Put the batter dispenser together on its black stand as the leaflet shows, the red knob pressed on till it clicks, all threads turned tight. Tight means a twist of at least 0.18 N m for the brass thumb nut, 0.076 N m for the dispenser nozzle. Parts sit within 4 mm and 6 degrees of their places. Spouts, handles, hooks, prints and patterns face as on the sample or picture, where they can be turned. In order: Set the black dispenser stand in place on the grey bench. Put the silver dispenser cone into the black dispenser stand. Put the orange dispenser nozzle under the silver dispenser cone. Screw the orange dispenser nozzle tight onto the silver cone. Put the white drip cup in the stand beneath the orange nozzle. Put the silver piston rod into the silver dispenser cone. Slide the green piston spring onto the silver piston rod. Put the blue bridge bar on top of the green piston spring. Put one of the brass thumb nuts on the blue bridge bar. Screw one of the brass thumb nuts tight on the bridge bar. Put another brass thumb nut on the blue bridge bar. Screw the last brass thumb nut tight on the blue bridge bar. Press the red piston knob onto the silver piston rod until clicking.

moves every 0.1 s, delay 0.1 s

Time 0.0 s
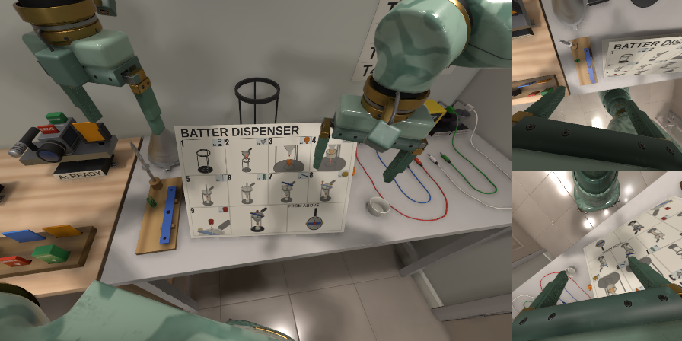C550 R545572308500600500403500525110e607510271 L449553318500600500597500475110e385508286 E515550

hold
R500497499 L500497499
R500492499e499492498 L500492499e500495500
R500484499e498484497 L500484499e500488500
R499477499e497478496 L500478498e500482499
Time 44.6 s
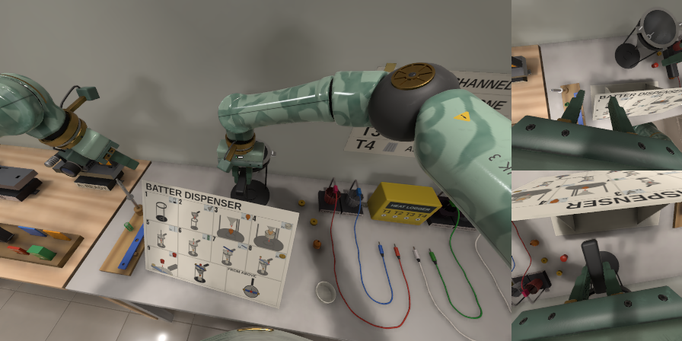C547 R493616343499600499401499511023e551534308 L424589338521590537587500450044e371546259 E500547

R501504500
hold
hold
hold
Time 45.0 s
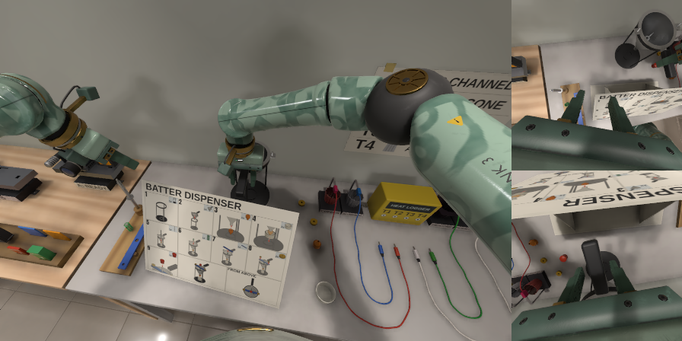C547 R493617343500600500401500511046e550535308 L424589338521590537587500450044e371546259 E500547

hold
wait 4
R500484500500500501500
R500467500501498501500
R502455500504494502500e513466497
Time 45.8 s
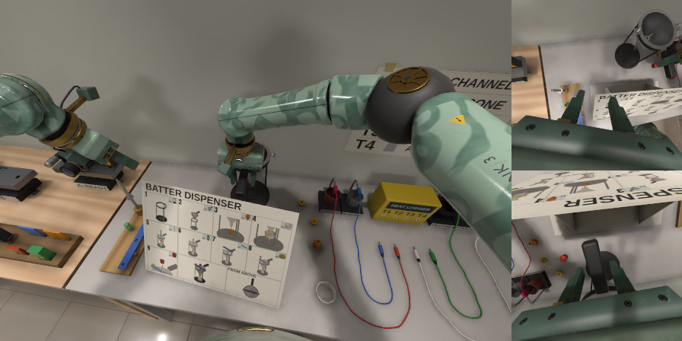C547 R493612344499600501401499510046e552531308 L424589338521590537587500450044e371546259 E500547

R506453499506490503500
R520463498508487503500
R534475497509486503500
R546485496509486503500
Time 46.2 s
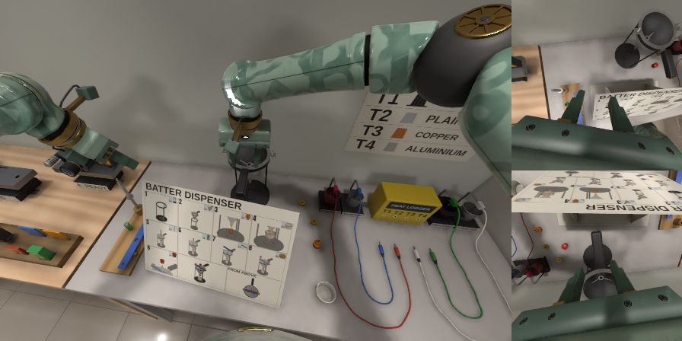C547 R499595343495599511400495494046e567517306 L424588338521590537587500450044e371546259 E500547

R553490494509486502500
R556494493509486502500
R556495493509486501500
R556495493510487501500
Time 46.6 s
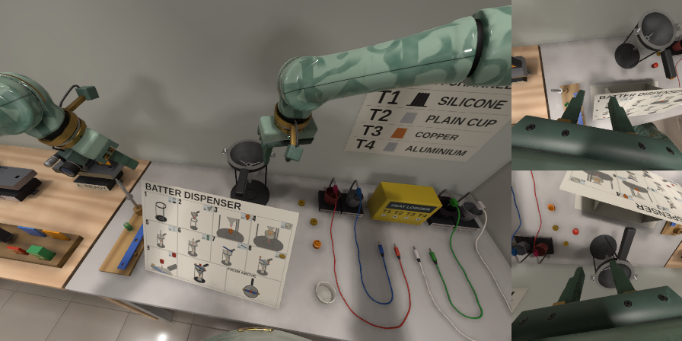C547 R521591341487596523404493472046e595515298 L424588338521590537587500450044e371546259 E500547

R557495494510487500500
R557495494510487500500
R552495494510488500500
R532497495506493500500
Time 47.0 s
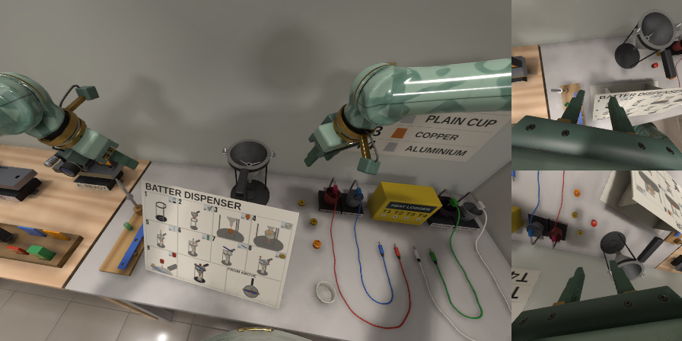C547 R545588339480592534412498453046e620522282 L424588338521590537587500450044e370546259 E500547

R512499498
hold
hold
R500500500500500499500
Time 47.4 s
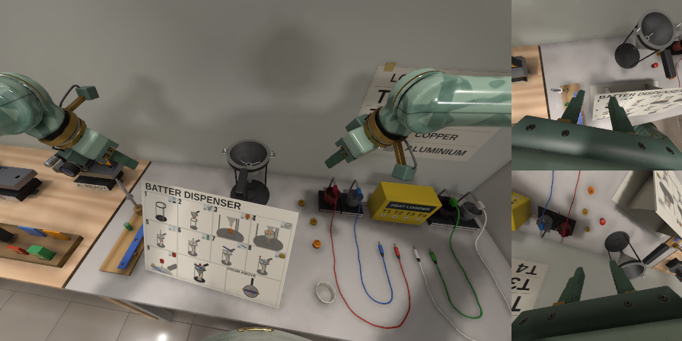C547 R551588338478590537414500449046e623523279 L424588338521590537587500450044e371546259 E500547

hold
B499498501
R499500500 L500500500 B498494504
B496488508
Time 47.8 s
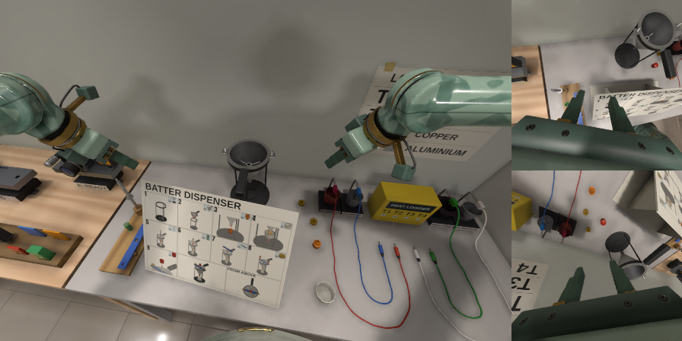C547 R551588338479591537414501449046e623523280 L424588338521590537587500450044e371546259 E500547

B494481512
B493474516
B491469520
B489464523
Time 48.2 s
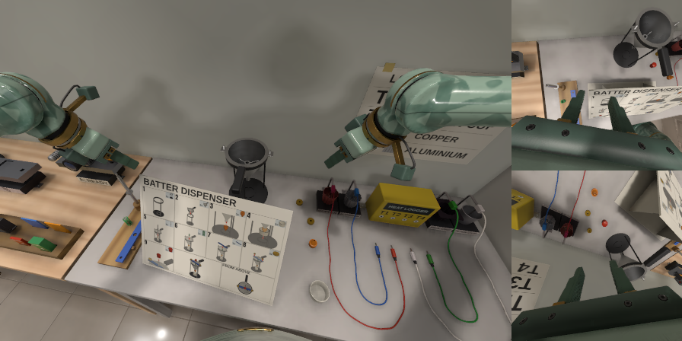C547 R551588338479591537414501449046e624523280 L424588338521590537587500450044e372546258 E500547

B488460526
B488457528
B487454530
B486452530
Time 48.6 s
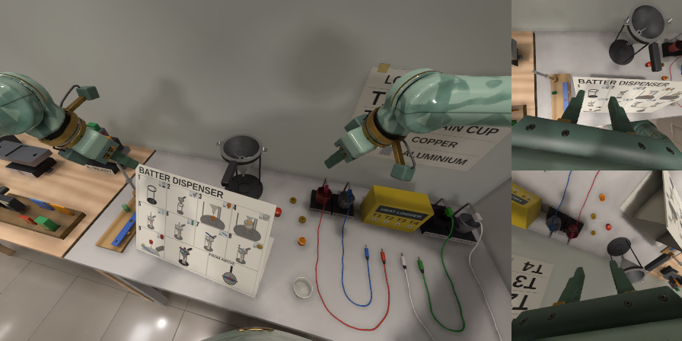C547 R551588338479591537414501449046e624523280 L424588338521590537587500450044e373546257 E500547

B486452530
B486453530
B487455529
B488457527
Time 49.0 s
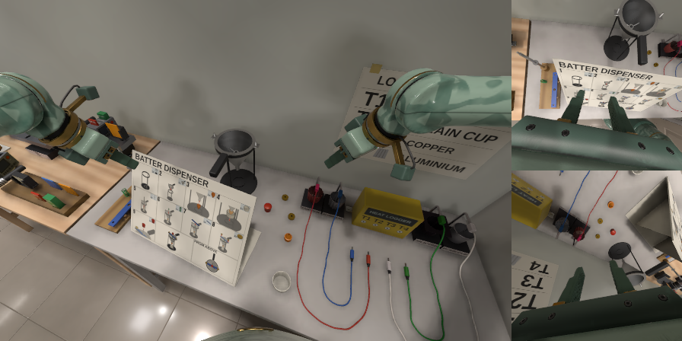C547 R551588338479591537414500449046e624523281 L424588338521590537587500450044e372546257 E500547

B489461525
B490465522
B491470519
B492476515
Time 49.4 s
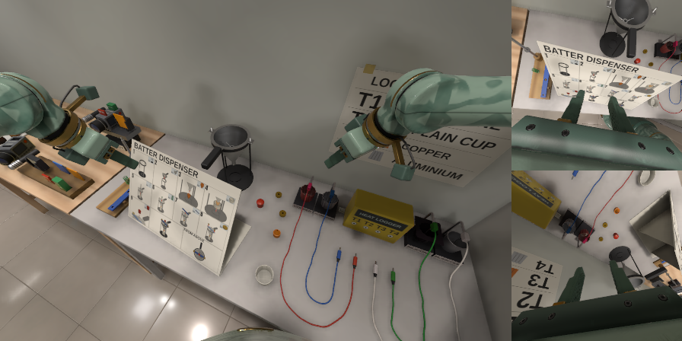C547 R551588338479591537414500449046e623523280 L424588338521590537587500451044e371546258 E500547

B494482512
B497489508
B499495503
hold
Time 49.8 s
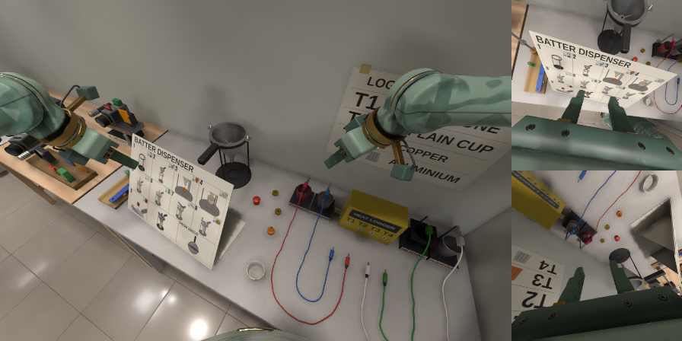C547 R551588338479591537414500449046e622523280 L424588338521590537587500451044e370546260 E500547

hold
hold
hold
hold
